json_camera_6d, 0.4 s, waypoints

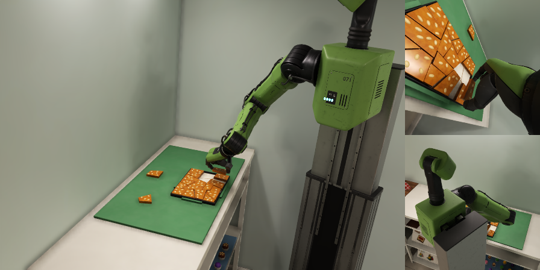R 70 140 1589, 25 61 75, -88 -18 43, 38, tips 14 10 124, 15 82 126, 6 44 67, -10 42 60. Base. Camera 1618, 7 -93 -36
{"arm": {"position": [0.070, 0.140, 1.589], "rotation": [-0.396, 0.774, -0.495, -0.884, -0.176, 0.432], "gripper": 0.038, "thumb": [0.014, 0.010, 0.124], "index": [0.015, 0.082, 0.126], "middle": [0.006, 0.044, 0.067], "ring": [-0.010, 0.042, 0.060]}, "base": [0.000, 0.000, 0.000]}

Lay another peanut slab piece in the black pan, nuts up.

{"arm": {"position": [0.067, 0.178, 1.605], "rotation": [-0.408, 0.733, -0.544, -0.876, -0.146, 0.460], "gripper": 0.023, "thumb": [0.013, 0.015, 0.124], "index": [0.015, 0.078, 0.126], "middle": [0.006, 0.044, 0.067], "ring": [-0.010, 0.042, 0.060]}, "base": [0.000, 0.000, 0.000]}
